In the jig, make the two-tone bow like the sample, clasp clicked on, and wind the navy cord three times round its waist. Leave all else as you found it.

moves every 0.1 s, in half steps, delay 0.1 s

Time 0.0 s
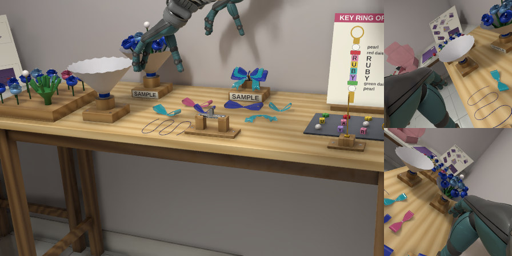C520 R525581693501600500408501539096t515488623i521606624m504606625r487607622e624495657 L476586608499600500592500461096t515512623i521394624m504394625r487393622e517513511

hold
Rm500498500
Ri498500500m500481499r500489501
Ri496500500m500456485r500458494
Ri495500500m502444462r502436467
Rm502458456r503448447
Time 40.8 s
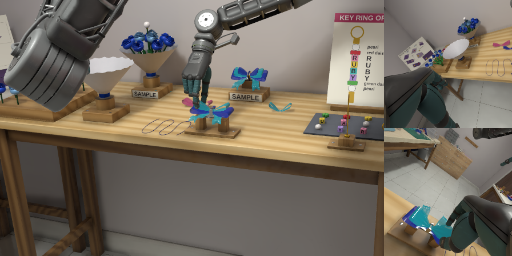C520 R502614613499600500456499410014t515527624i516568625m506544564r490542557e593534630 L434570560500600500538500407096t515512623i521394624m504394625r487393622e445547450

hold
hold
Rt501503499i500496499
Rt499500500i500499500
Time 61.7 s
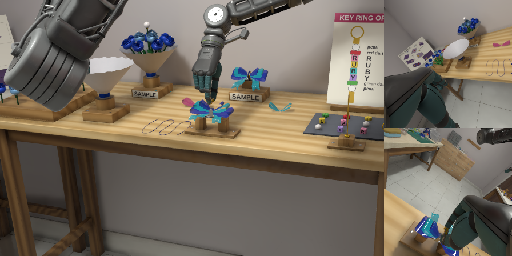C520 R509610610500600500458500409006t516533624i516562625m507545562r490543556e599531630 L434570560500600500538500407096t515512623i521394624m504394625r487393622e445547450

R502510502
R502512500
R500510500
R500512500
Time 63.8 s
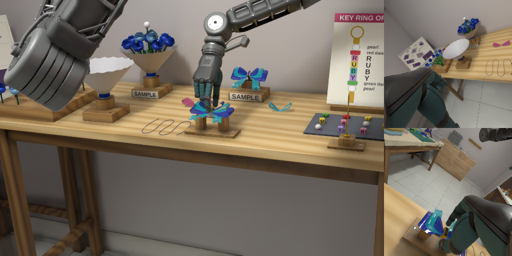C520 R510616610500600500459500409019t515523624i516571626m506543571r490540563e598533629 L434570560500600500538500407096t515512623i521394624m504394625r487393622e445547450

Rm500500502
Rr500500501
R500498500
R500488500
R500476500498500502500
R498466502487498505500
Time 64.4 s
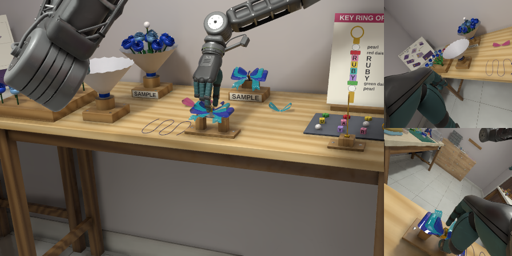C520 R510615610500600500459500409019t515523624i516571626m506543574r490540566e598533629 L434570560500600500538500407096t515512623i521394624m504394625r487393622e445547450

R497466504478496510500
R497478504484498507500
hold
hold
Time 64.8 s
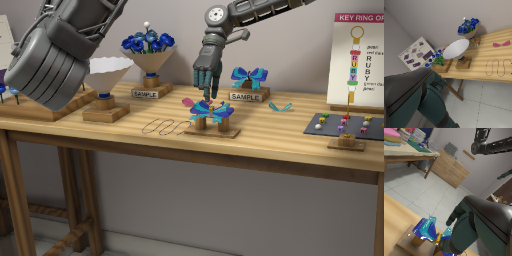C520 R509609610495599489460488409019t515523624i516571626m506543574r490540566e600532629 L434570560500600500538500407096t515512623i521394624m504394625r487393622e445547450

hold
Ri499500500
Rt515506500i499511500m500502504r500500501
Rt540526492i501535496m498511532r500499515
Rt550546477i503554485m497554551r497525547
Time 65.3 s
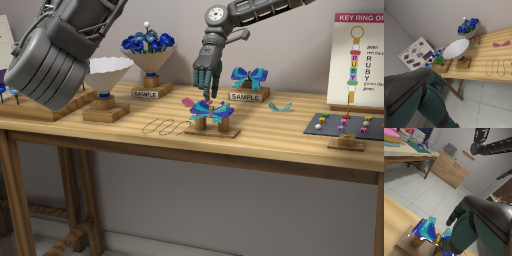C520 R509609610496599489460488409020t518524625i515573626m506543575r490540566e600532629 L434570560500600500538500407096t515512623i521394624m504394625r487393622e445547450

Rt536559461i508554476m498598529r493576548
Rt502560455i509536478m500598495r493598519
Rt489539470i508519485r495582484
Rt491517486i504504496m501512492r499530485
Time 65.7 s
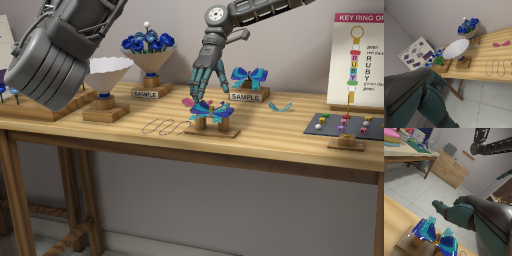C520 R509609610496599489460488409035t570584589i522634605m503633618r484606621e600532629 L434570560500600500538500407096t515512623i521394624m504394625r487393622e445547450

Rt496500501i499493507m500493505r500507494
Rt497486510i492463525m499453521r501480512
Rt488472514i491432527m500412500r504431512
Rt477460508i495419515m502411468r507406478
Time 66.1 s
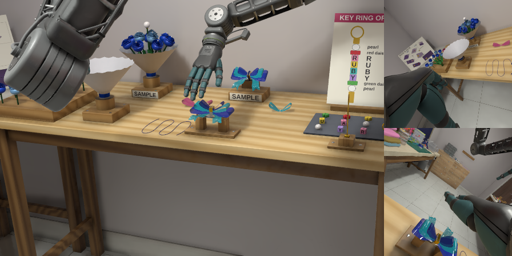C520 R509609610496599489460488409019t558598579i523630610m504635616r483635606e600532629 L434570560500600500538500407096t515512623i521394624m504394625r487393622e445547450

Rt469457496i499446503m503442453r506426454
Ri500476497m502481468r504469452
Rt485482494i500495499
Rt494495498i500498499m500499494r500500492
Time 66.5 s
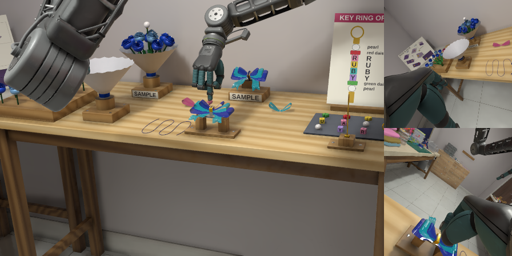C520 R509609610496599489460488409000t529552584i517554626m506544581r490540574e600532629 L434570560500600500538500407096t515512623i521394624m504394625r487393622e445547450

R500502500t498498499i500497499m500500495
R500514500t498498499i500496499
R500526500
R498520498
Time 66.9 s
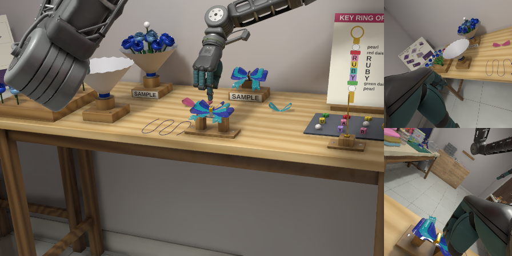C520 R509610610496599489460488409000t523546581i517551625m506544575r490540567e599532629 L434570560500600500538500407096t515512623i521394624m504394625r487393622e445547450

R500508500
hold
hold
R502504500
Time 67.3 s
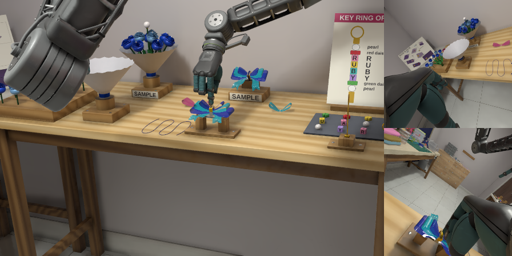C520 R509612610496599489460488409000t521544580i517548625m506544575r490540567e599534628 L434570560500600500538500407096t515512623i521394624m504394625r487393622e445547450

R502508502
R502510502
R500510500
R500510500
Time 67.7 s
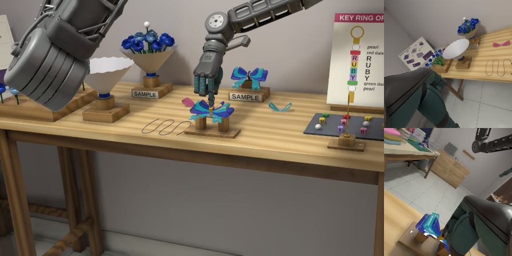C520 R509614611496599489460488409000t521544580i517548625m506544575r490540567e599534628 L434570560500600500538500407096t515512623i521394624m504394625r487393622e445547450

R502510502
R502514502
R504516503
R504516503
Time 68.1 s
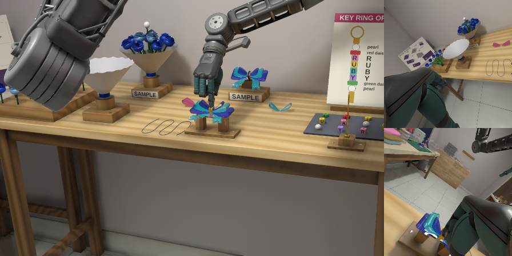C520 R509614610495599488460487409000t521544580i517548624m506544575r490540567e598534628 L434570560500600500538500407096t515512623i521394624m504394625r487393622e445547450

hold
hold
R504518503
R504520503
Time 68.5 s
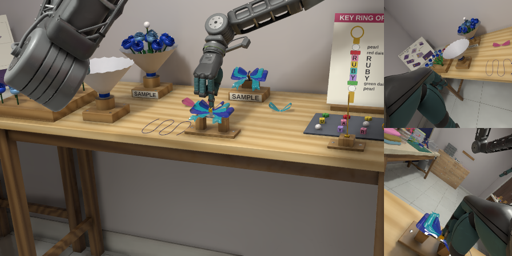C520 R509614611495599488460487409000t521544580i517548625m506544575r490540567e598534628 L434570560500600500538500407096t515512623i521394624m504394625r487393622e445547450

R505524503
R505528503
R507532504
R507536504
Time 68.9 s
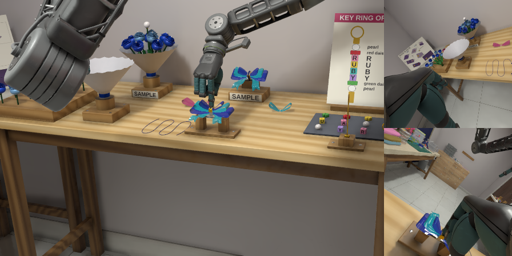C520 R509614611495599487460487409000t521544580i517548625m506544575r490540567e598535628 L434570560500600500538500407096t515512623i521394624m504394625r487393622e445547450

R509540504
hold
R509540504504500499500i500501500
hold
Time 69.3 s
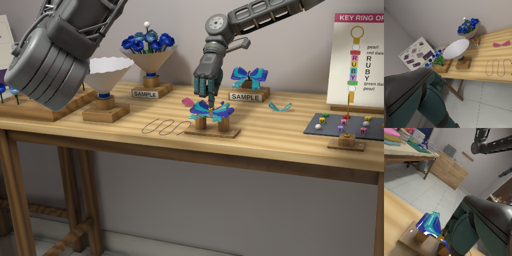C520 R509615611495599487460486409000t521544580i517548625m506544575r490540567e598535627 L434570560500600500538500407096t515512623i521394624m504394625r487393622e445547450

hold
R508536502i500501500
R508530502i499503501
R506524501i499504501
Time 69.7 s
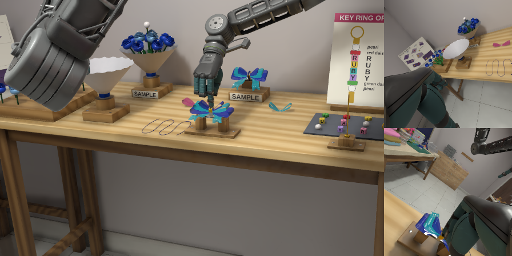C520 R509614611494599487461485409000t521544580i517548624m506544575r490540567e598535628 L434570560500600500538500407096t515512623i521394624m504394625r487393622e445547450

R506518501
R504514499i499503501
R502508498i500498500
R500504498i500497500
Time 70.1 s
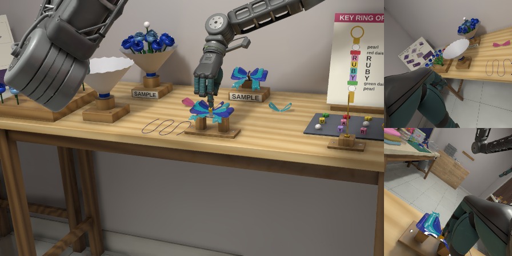C520 R509614611495599488460487409000t521544580i517550625m506544575r490540567e598535628 L434570560500600500538500407096t515512623i521394624m504394625r487393622e445547450

R500498498
R500492498502500498500i500498499
R498486498507500497500
R496478497513500495500i500501500
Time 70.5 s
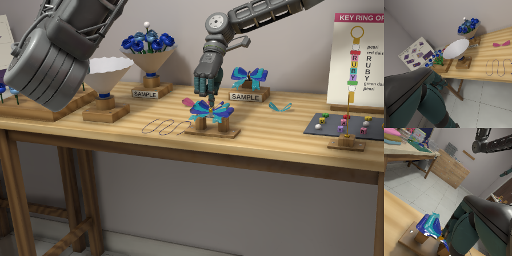C520 R509614610496599489460488409000t521544580i517547624m506544575r490540567e599534628 L434570560500600500538500407096t515512623i521394624m504394625r487393622e445547450

R495472495520500494500i500500501
R497480495513500495500i500499500
R498492498505500497500i500499500
Ri500501500
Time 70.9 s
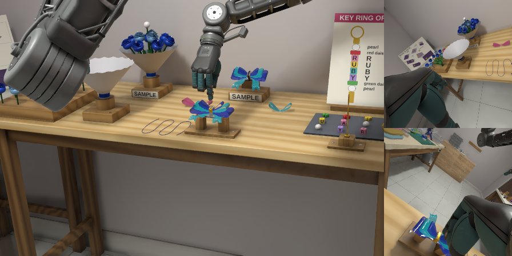C520 R509609610500600500460499408000t521544580i517547624m506544575r490540567e599531630 L434570560500600500538500407096t515512623i521394624m504394625r487393622e445547450

hold
hold
Ri500502501
Ri500502501
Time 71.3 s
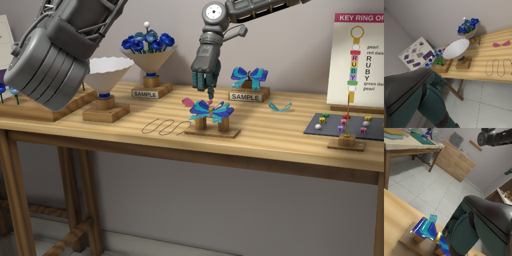C520 R509609610500600500460500408000t521544580i518546624m506544575r490540567e599531630 L434570560500600500538500407096t515512623i521394624m504394625r487393622e445547450

R502502498
hold
hold
hold
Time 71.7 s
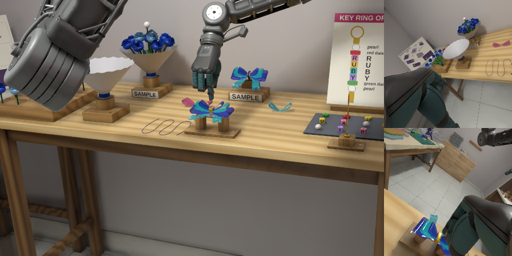C520 R509609610500600500460500408000t521544580i518548625m506544575r490540567e599531630 L434570560500600500538500407096t515512623i521394624m504394625r487393622e445547450

Ri499501500
Rt499500508i498509502
Rt498492529i497528504
Rt496468543i497542503
Rt495449534i499551498
Rt496454515i500537495
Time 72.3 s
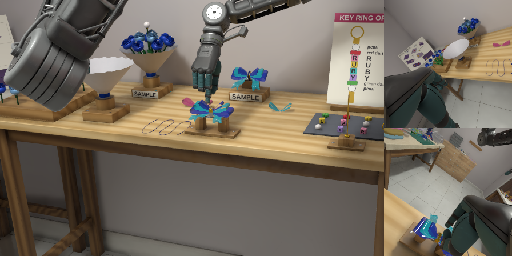C520 R509609610500600500460500408017t518528617i515576629m506544575r490540567e599531630 L434570560500600500538500407096t515512623i521394624m504394625r487393622e445547450

Rt498471500
hold
Rt500495499
hold
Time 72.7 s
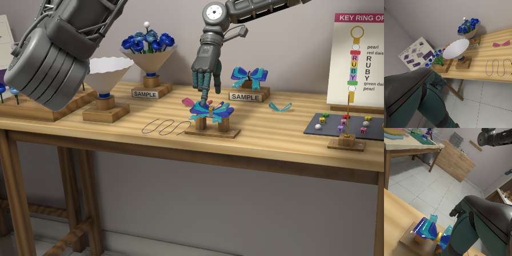C520 R509609610500600500460500408069t515488623i515601625m506544575r490540567e599531630 L434570560500600500538500407096t515512623i521394624m504394625r487393622e445547450

R500502500t500512501i500494500
R500504500t500517501i500489500
R500508500
R500510498t500512500i500490500
R500510498t500514500i500488500
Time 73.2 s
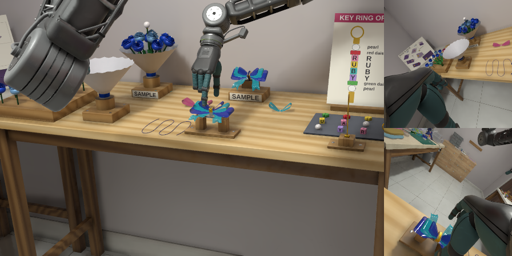C520 R509610610500600500460500408048t515504624i515590625m506544575r490540567e599532630 L434570560500600500538500407096t515512623i521394624m504394625r487393622e445547450

R502510500t500514500i500488500
R502508500t500512500i500489500
R500508498t500509500i500489500
R500508500t500500499i500497500m500500499r500500499
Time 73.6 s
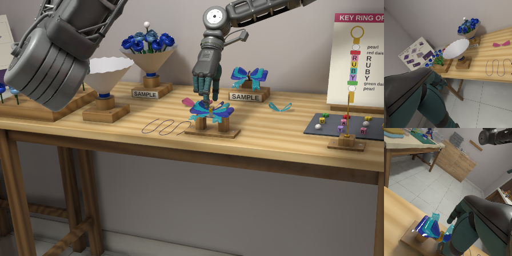C520 R509612610500600500460500408026t515519624i515576626m506543575r490540567e599532629 L434570560500600500538500407096t515512623i521394624m504394625r487393622e445547450

R500508500t500505499i500492499m500500497r500500497e497498504
R500508500t500502500i500497500m500501500r501500500
R500508502m500500501r500500501
R500508500t500499500i500499500
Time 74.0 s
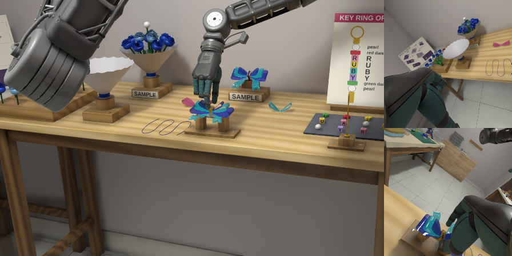C520 R509614610500600500460500408018t515524624i515570625m506544573r490540565e598533629 L434570560500600500538500407096t515512623i521394624m504394625r487393622e445547450

R502508498t500504500i500493499m500500499r500500499
R502506498t500502500i500497499m500500499r500500499
R500506500t500506499i500494499m500500498r500500498
R498506500t500499501i500504501m500500501r500500501
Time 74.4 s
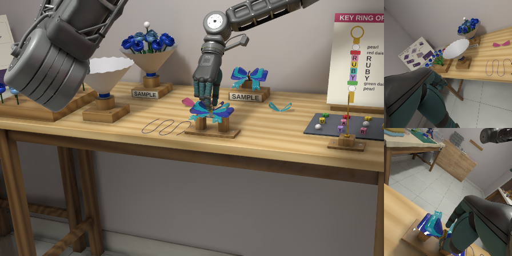C520 R510615609500600500460500408014t515526624i515566625m506544573r490540565e598533629 L434570560500600500538500407096t515512623i521394624m504394625r487393622e445547450

R500506500
Rt500497501
R500502500
hold
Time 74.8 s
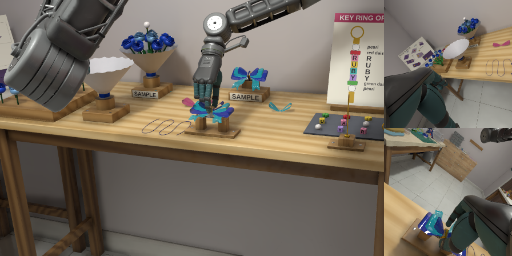C520 R509616609500600500460500408017t515525625i516569626m506544574r490540566e598534629 L434570560500600500538500407096t515512623i521394624m504394625r487393622e445547450

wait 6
Rt500507500i500494500
hold
Ri500494500
Rt500506500i500493500
Rt500505500i500493500
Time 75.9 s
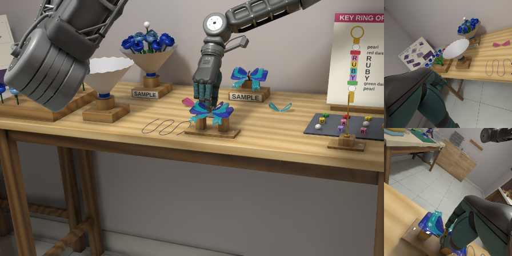C520 R509616609500600500460500408009t515531625i516564626m506544574r490540566e598534629 L434570560500600500538500407096t515512623i521394624m504394625r487393622e445547450

Rt500503499i500496499
Rt500505498i501495498m500500498r500500498
R500500502m500500497r500500497
hold
